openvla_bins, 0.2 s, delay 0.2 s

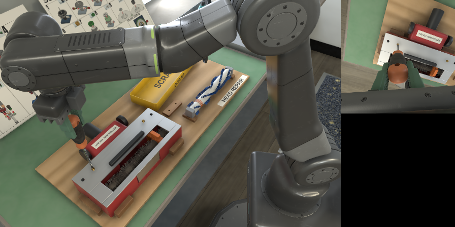R -217 29 627, 3 67 74, 22 -72 65, 31. Base. Camera 1600, -3 -67 -74

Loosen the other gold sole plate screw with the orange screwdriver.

127 128 127 131 188 194 50 128 128 128
